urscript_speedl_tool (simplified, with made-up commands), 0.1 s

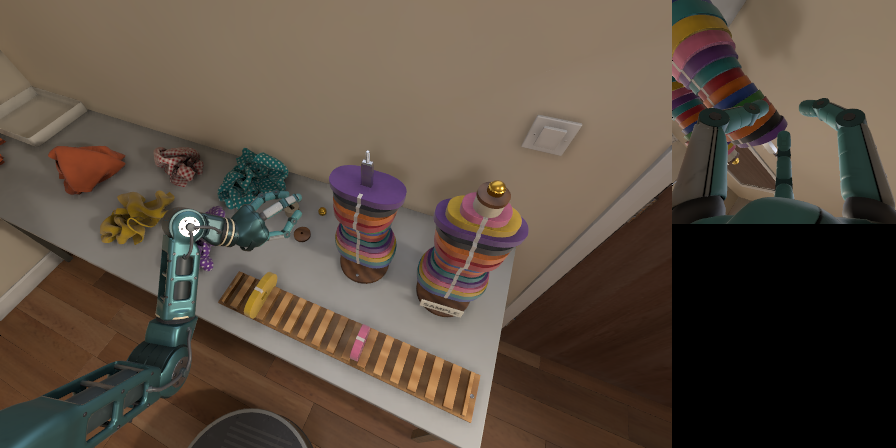R -139 593 479, 71 18 68, -22 -86 45, 42, tips 0 -30 153, 25 15 153, -25 15 153. Base. Camera 1692, -5 82 57, 100 6 0

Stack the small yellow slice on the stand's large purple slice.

speedl(in_tool([0.100, -0.077, -0.058, 0.07, 0.44, -0.53]), a=5)
rq_move(181)
set_thumb([0.000, 0.000, 0.000])
set_index([0.000, 0.000, 0.000])
set_middle([0.000, 0.000, 0.000])
set_base([0.000, 0.000, 0.00])
